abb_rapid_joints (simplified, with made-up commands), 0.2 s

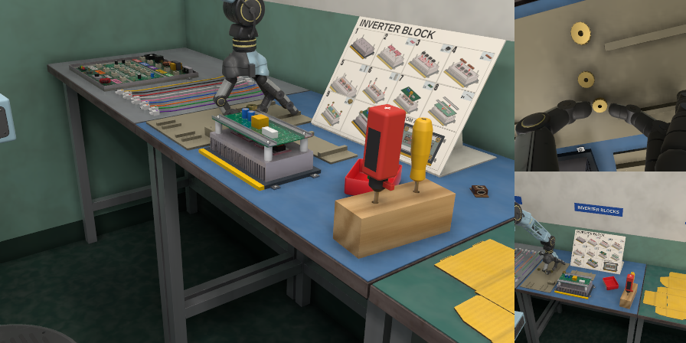R joints -5 45 -11 96 13 40 8, 770 -36 13, 1 0 -100, 94 -35 1, 26, tips 0 -26 158, 30 125 157, 0 23 160, -30 124 157. Torso joints 460. Base. Camera -87 -1140 457, 58 71 -40, 78 -63 0
MoveAbsJ [-5.0,45.3,-11.3,95.8,12.9,39.7,7.8], v10, fine, tool0;
g_MoveTo 25.6;
Set_thumb [0.0,-25.6,157.7];
Set_index [30.3,124.7,156.8];
Set_middle [0.0,23.3,159.7];
Set_ring [-30.3,124.4,156.9];
Set_torso [460.2];
Set_base [0.0,0.0,0.0];

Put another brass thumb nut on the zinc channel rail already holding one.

MoveAbsJ [-5.0,45.3,-11.3,95.8,12.9,39.6,7.8], v10, fine, tool0;
g_MoveTo 19.1;
Set_thumb [0.0,-21.6,157.7];
Set_index [30.3,124.2,157.3];
Set_middle [0.0,19.3,159.7];
Set_ring [-30.3,124.1,157.6];
